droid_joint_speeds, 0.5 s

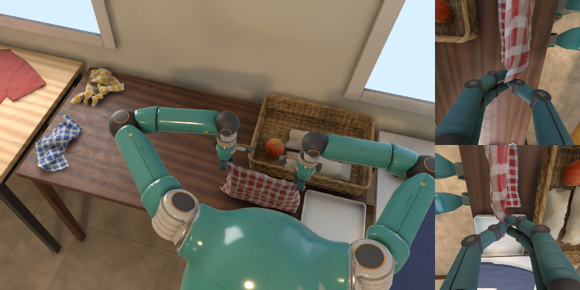R joints 95 49 -71 123 91 -90 91, 358 -65 963, 4 0 -100, 100 6 4, 0, tips 0 -8 146, 12 4 146, -12 5 147. L joints 82 71 -59 132 -88 91 -101, 356 188 966, 4 -1 -100, -100 0 -4, 0, tips 0 6 146, 12 -6 147, -12 -6 147. Torso joints 468. Base. Camera -325 37 2050, 56 15 -81, 28 -96 2

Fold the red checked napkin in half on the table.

[-0.12, -0.04, -0.04, 0.06, 0.04, 0.04, 0.06, 1.00, 0.000, 0.000, 0.000, 0.000, 0.000, 0.000, 0.000, 0.000, 0.000, -0.12, -0.02, -0.05, 0.07, 0.04, -0.03, 0.05, 1.00, 0.000, 0.000, 0.000, 0.000, 0.000, 0.000, 0.000, 0.000, 0.000, 0.000, 0.000, 0.000, 0.000]
